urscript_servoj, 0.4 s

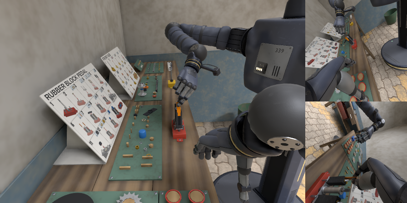R joints 104 49 -109 139 34 -49 36, 451 -63 152, 56 -3 -83, 30 94 17, 0, tips 15 40 124, 16 53 125, 6 45 63, -11 43 56, -22 42 51. L joints 52 48 -29 92 99 -102 -59, 496 265 141, 1 0 -100, 11 99 0, 96, tips 15 12 123, 21 -106 124, 4 -106 125, -13 -107 122, -28 -104 102. Torso joints 642. Base. Camera 708 494 447, -24 -87 -42, -95 30 -7
servoj([1.8170, 0.8581, -1.9090, 2.4326, 0.5966, -0.8476, 0.6212]) # right
rq_move(255) # right
set_thumb([0.015, 0.040, 0.124]) # right
set_index([0.016, 0.053, 0.125]) # right
set_middle([0.006, 0.045, 0.063]) # right
set_ring([-0.011, 0.043, 0.056]) # right
set_little([-0.022, 0.042, 0.051]) # right
servoj([0.9083, 0.8371, -0.5142, 1.6123, 1.7286, -1.7867, -1.0346]) # left
rq_move(0) # left
set_thumb([0.015, 0.012, 0.123]) # left
set_index([0.021, -0.106, 0.124]) # left
set_middle([0.004, -0.106, 0.125]) # left
set_ring([-0.013, -0.107, 0.122]) # left
set_little([-0.028, -0.104, 0.102]) # left
set_torso([0.642])
set_base([0.000, 0.000, 0.0000])

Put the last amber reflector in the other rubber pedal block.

servoj([1.7700, 0.8444, -1.9085, 2.4522, 0.4994, -0.9036, 0.6568]) # right
set_thumb([0.016, 0.050, 0.121]) # right
set_index([0.018, 0.044, 0.122]) # right
set_little([-0.021, 0.041, 0.051]) # right
set_base([0.000, 0.000, -0.0002])
